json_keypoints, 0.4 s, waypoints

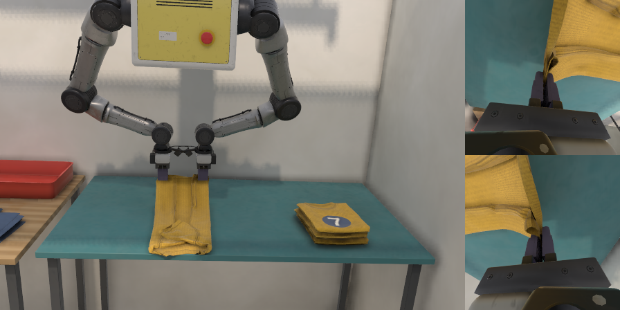R 226 -61 104, 4 1 -100, 100 8 4, 5. L 212 94 104, 3 0 -100, -100 -8 -3, 4. Base. Camera -1335 -83 668, 96 -6 -29, -4 -100 5
{"right": {"points": [221.7, -61.6, 224.1, 213.7, -61.8, 103.7, 238.4, -59.8, 104.6]}, "left": {"points": [208.3, 93.7, 224.3, 200.4, 92.7, 104.0, 224.3, 94.6, 104.8]}, "base": [0.0, 0.0, 0.000]}

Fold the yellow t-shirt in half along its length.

{"right": {"points": [178.4, -62.4, 261.3, 180.1, -62.8, 140.9, 200.2, -61.2, 142.9]}, "left": {"points": [164.9, 89.5, 262.4, 166.0, 90.5, 142.0, 186.2, 92.1, 143.9]}, "base": [-0.1, -0.2, 0.000]}
